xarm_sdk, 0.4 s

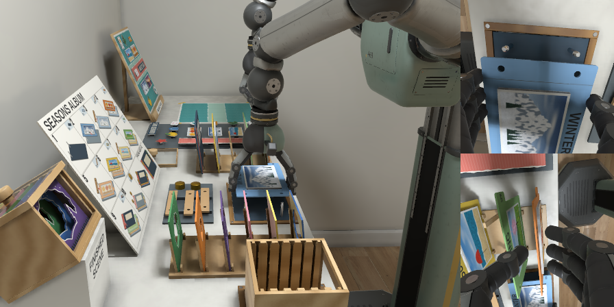R 429 -86 170, -7 1 -100, -100 5 7, 20, tips 0 -19 144, 23 18 147, 0 18 146, -23 18 146. L 469 218 54, 0 0 -100, 100 -5 0, 115, tips 0 67 146, 23 -66 147, 0 -66 147, -23 -66 147. Base. Camera 628 1124 471, -9 -93 -35, -100 9 1
right.set_servo_cartesian([428.5, -86.4, 170.1, 176.2, 0.5, -92.8])
right.set_gripper_position(133)
right.move_thumb(0.0, -19.4, 144.4)
right.move_index(23.0, 18.0, 146.7)
right.move_middle(0.0, 18.0, 146.1)
right.move_ring(-23.0, 18.1, 146.3)
left.set_servo_cartesian([468.8, 217.8, 53.5, -179.8, -0.1, 87.3])
left.set_gripper_position(778)
left.move_thumb(0.0, 66.9, 145.9)
left.move_index(23.0, -66.1, 147.0)
left.move_middle(0.0, -66.2, 146.9)
left.move_ring(-23.0, -66.1, 146.9)
base.move(0.0, 0.0, 0.0)

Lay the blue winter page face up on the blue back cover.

right.set_servo_cartesian([428.2, -86.2, 170.3, 176.0, 0.6, -92.8])
right.move_thumb(0.0, -19.9, 144.4)
right.move_index(23.0, 17.4, 146.6)
right.move_middle(0.0, 17.9, 146.1)
right.move_ring(-23.0, 18.3, 146.2)
left.set_servo_cartesian([468.5, 222.8, 52.1, -179.8, -0.1, 87.3])
left.set_gripper_position(680)
left.move_thumb(0.0, 55.3, 148.5)
left.move_index(23.0, -59.9, 148.4)
left.move_middle(0.0, -59.3, 148.4)
left.move_ring(-23.0, -59.4, 148.4)
